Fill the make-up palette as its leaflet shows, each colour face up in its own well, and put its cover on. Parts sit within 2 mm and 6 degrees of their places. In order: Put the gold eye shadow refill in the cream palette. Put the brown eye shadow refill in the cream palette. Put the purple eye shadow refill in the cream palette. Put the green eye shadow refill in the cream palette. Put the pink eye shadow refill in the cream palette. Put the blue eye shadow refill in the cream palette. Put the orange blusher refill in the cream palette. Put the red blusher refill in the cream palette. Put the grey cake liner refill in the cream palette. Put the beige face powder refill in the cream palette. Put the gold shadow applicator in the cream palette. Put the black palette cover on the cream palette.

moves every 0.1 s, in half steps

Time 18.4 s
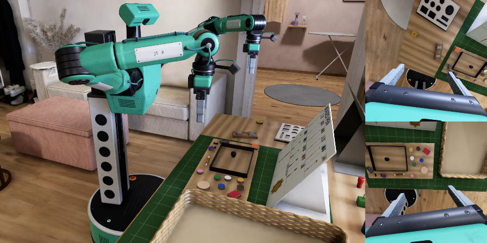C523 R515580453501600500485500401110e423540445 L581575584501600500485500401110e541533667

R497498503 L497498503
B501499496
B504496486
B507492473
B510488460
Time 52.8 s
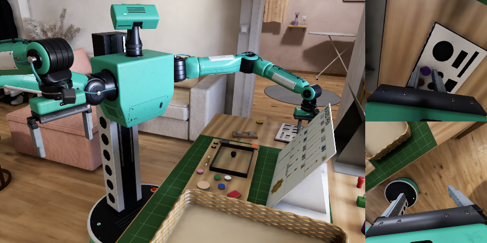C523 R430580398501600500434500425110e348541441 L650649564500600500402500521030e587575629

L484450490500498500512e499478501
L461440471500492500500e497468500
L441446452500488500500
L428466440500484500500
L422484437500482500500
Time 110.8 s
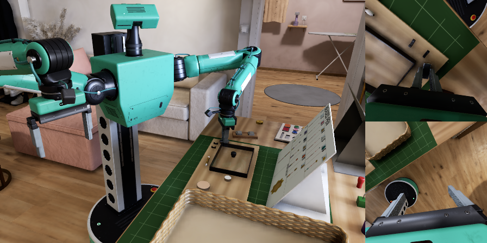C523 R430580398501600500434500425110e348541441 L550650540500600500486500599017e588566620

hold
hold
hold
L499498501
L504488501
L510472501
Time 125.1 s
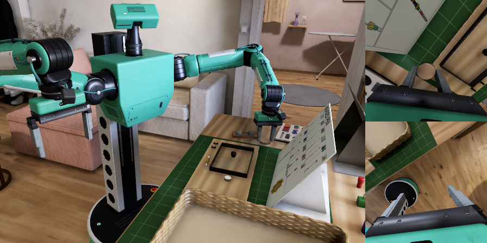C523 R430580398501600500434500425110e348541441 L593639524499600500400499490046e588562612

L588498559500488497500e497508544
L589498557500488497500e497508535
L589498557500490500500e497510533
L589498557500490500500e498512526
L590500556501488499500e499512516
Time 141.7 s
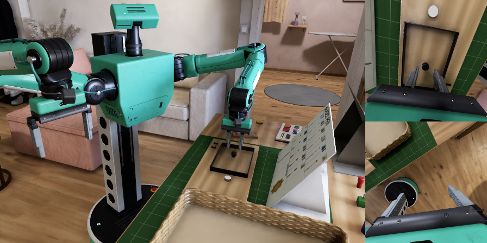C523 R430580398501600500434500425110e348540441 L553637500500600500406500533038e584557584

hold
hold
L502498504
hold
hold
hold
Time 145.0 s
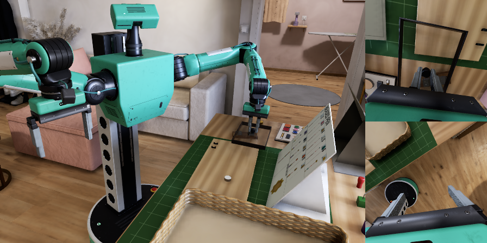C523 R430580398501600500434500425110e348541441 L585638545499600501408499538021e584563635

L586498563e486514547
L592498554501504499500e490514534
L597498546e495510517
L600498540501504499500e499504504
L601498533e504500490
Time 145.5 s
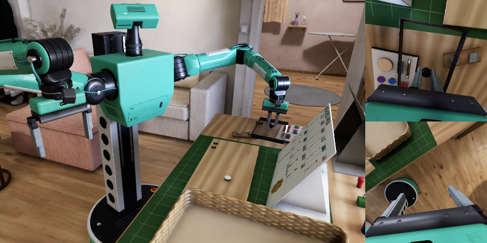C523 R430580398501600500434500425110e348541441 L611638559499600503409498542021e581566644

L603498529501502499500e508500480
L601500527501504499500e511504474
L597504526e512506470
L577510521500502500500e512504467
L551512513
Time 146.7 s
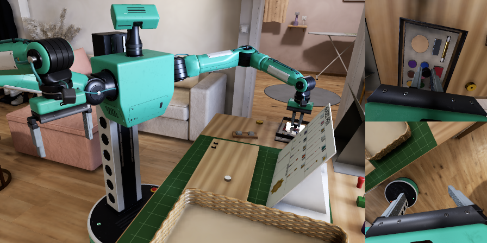C523 R430580398501600500434500425110e348541441 L641641567499600504411497545021e584567636

L497498500
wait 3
L499500501
L499504501
L499506501
L499508501
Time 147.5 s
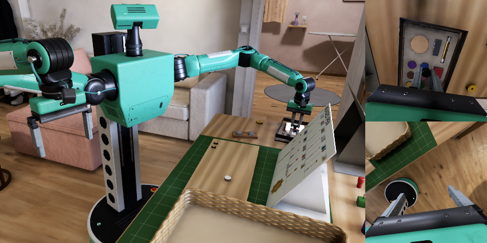C523 R430580398501600500434500425110e348541441 L641642567499600504411497545021e584568636

L499508501
L499506501
hold
L497500503
L497498506
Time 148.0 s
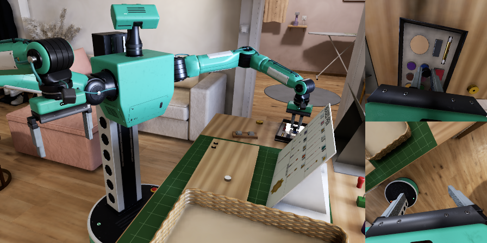C523 R430580398501600500434500425110e348541441 L641644567499600504411497545021e584569636

L496498507499500499500
L496500504496500499500
L497504503496500499500
L497504503496500499500
L497506500
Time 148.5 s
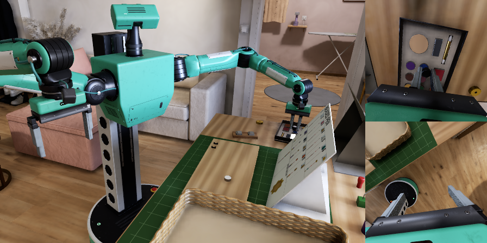C523 R430580398501600500434500425110e348541441 L641645568501600501411500545021e583570639

L497506500
L497506500500500500500
L499504501
hold
hold
L499498501
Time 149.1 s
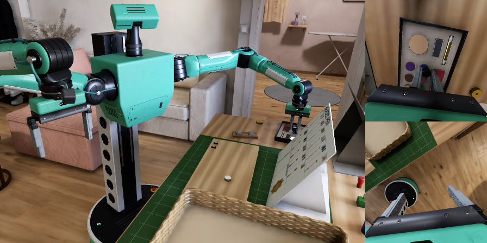C523 R430580398501600500434500425110e348541441 L640646568501600500411500545021e584570638

hold
hold
hold
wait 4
L499498501500500500511
hold
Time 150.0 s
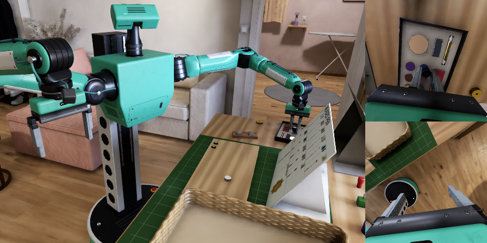C523 R430580398501600500434500425110e348541441 L640646568501600500411500545031e584570639

hold
hold
L499496501
L499486501
L499470501
L497448503
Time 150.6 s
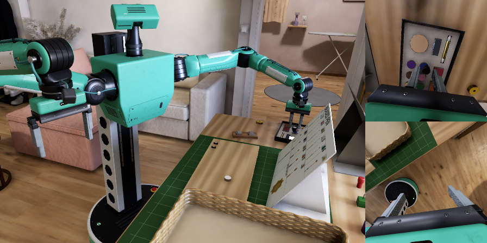C523 R430580398501600500434500425110e348541441 L640642568501600500411500545032e583569639

L494428503499500499528
L489418509
L481416517e488476522
L472424526e484476529
L465434531
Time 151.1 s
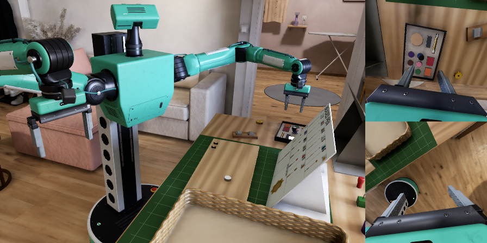C523 R430580398501600500434500425110e348541441 L635620572501600499411502545060e580564646

L467450529501500501500
L474466522
L486484512
hold
L499498501
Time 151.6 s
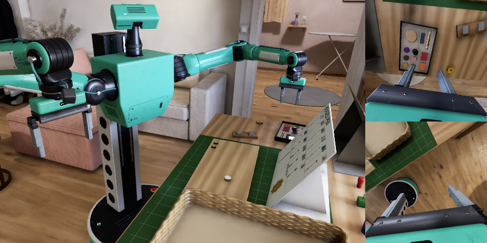C523 R430580398501600500434500425110e348541441 L631615576501600500411501545060e577564652

hold
hold
hold
hold
hold
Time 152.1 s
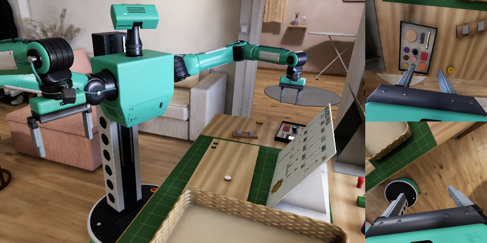C523 R430580398501600500434500425110e348541441 L631614576501600500411501545060e577564652

hold
hold
hold
hold
hold
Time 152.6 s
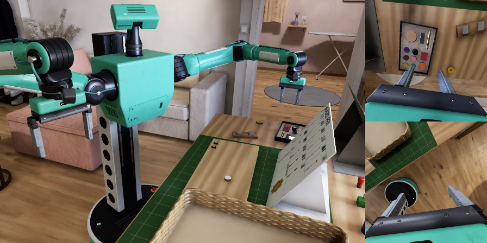C523 R430580398501600500434500425110e348541441 L631614576501600500411501545060e577564652

done
